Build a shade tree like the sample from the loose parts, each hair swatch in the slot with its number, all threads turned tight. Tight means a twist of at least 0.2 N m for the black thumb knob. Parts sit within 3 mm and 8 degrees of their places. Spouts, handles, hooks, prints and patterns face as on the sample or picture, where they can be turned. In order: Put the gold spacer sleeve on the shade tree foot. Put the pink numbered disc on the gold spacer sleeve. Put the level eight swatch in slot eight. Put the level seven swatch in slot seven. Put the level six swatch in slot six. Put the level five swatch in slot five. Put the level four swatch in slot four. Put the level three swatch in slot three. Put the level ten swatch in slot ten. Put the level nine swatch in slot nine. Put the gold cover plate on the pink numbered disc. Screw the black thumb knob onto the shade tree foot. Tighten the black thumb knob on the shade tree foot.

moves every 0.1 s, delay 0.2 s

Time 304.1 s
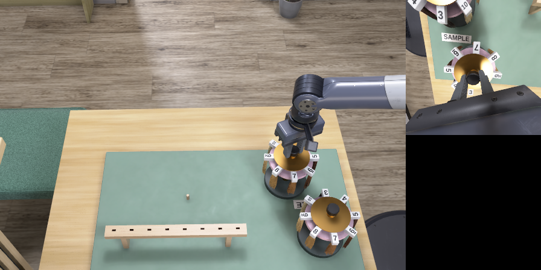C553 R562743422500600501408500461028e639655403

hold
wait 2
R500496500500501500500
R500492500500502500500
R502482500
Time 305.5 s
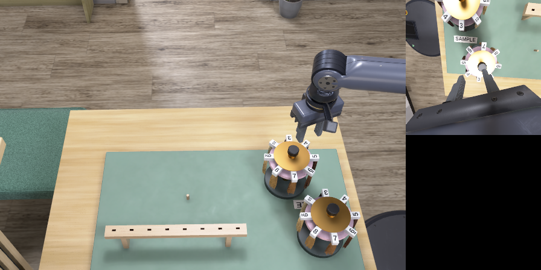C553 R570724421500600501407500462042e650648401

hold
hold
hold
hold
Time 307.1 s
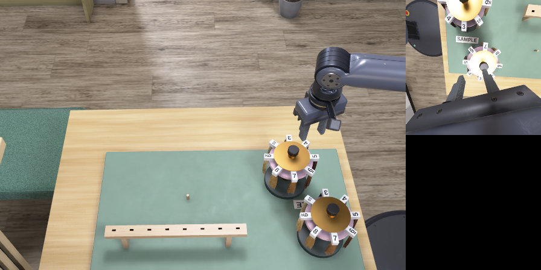C553 R571723421500600501407501462042e650648400

done
